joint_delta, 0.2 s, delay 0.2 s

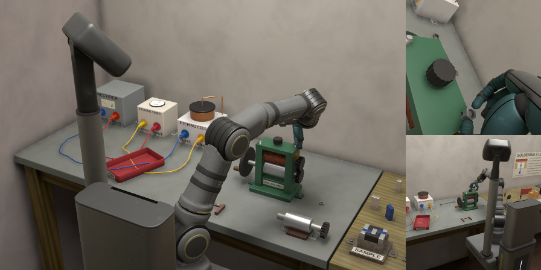R joints 28 22 10 75 27 61 -58, 557 -88 161, 0 0 -100, 87 50 0, 10, tips 14 23 90, 15 55 92, 5 36 62. Torso joints 456. Base. Camera -874 -621 961, 76 46 -45, 51 -86 -1

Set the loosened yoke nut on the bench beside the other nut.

R381400423629323335910492t500505500i500495500m500500500 B500500500
